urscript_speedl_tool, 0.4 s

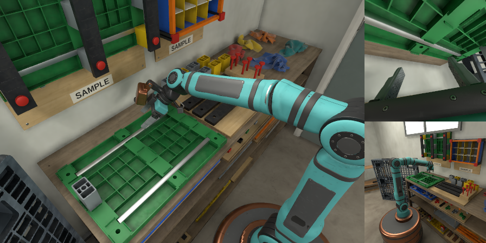R -154 646 685, -68 73 -10, 14 0 -99, 86. Camera 788, 0 70 72, 100 -1 0

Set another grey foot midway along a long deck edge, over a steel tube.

speedl(in_tool([0.124, -0.242, -0.105, 0.39, 0.01, 0.44]), a=5)
rq_move(56)
